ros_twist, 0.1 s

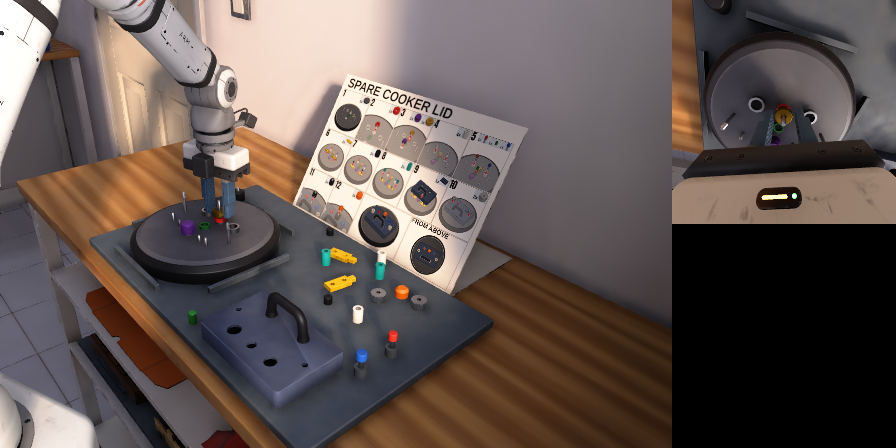R 613 70 80, 0 1 -100, -2 -100 -1, 31. Base. Camera -113 -517 557, 79 38 -48, 45 -89 3

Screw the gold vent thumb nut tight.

twist: {linear: {x: 0.001, y: 0.005, z: 0.003}, angular: {x: 0.00, y: -0.04, z: 2.11}}
gripper: {position: 0.031}
cmd_vel: {linear: {x: 0.000, y: 0.000}, angular: {z: 0.00}}
